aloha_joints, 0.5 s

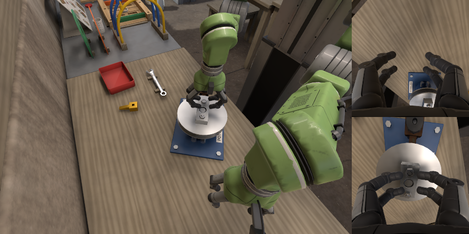R joints -40 -17 40 88 121 146 12, 349 25 947, 0 0 -100, -85 52 0, 25, tips 19 -21 131, 18 20 131, -18 21 131, -18 -21 131. L joints 17 -14 59 63 127 139 -109, 469 317 976, 0 0 -100, 78 -63 0, 62, tips 18 39 147, 18 -39 146, -18 -39 146, -18 39 146. Torso joints 834. Base. Camera 631 332 1416, -29 -52 -80, -88 48 0
[0.297, -0.243, 1.037, 1.101, 2.210, 2.429, -1.907, 0.49, 0.018, 0.039, 0.147, 0.018, -0.039, 0.146, -0.018, -0.039, 0.146, -0.018, 0.039, 0.146, -0.694, -0.292, 0.702, 1.541, 2.115, 2.552, 0.216, 0.20, 0.019, -0.021, 0.131, 0.018, 0.020, 0.131, -0.018, 0.021, 0.131, -0.018, -0.021, 0.131, 0.834, 0.000, 0.000, 0.000]

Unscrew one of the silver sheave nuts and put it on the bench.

[0.297, -0.244, 1.037, 1.101, 2.210, 2.429, -1.908, 0.49, 0.018, 0.039, 0.147, 0.018, -0.039, 0.147, -0.018, -0.039, 0.147, -0.018, 0.039, 0.147, -0.643, -0.200, 0.508, 1.690, 2.020, 2.663, 1.194, 0.20, 0.019, -0.021, 0.131, 0.018, 0.021, 0.131, -0.018, 0.020, 0.131, -0.018, -0.021, 0.131, 0.834, 0.000, 0.000, 0.000]
